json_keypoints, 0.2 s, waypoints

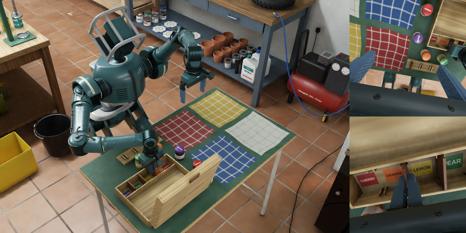R 487 -176 56, 0 1 -100, 1 -100 -1, 4. L 499 68 381, 0 0 -100, 0 -100 0, 110. Base. Camera 1367 -840 1333, -56 51 -65, 68 73 0
{"right": {"points": [487.4, -176.4, 175.7, 486.8, -163.8, 55.8, 487.0, -187.7, 55.7]}, "left": {"points": [498.6, 68.1, 501.1, 498.6, 3.0, 381.1, 498.6, 133.0, 381.0]}, "base": [0.0, 0.0, 0.000]}

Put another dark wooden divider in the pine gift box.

{"right": {"points": [487.3, -176.5, 169.7, 486.8, -165.8, 49.8, 486.9, -185.7, 49.6]}, "base": [-0.2, -0.1, 0.000]}
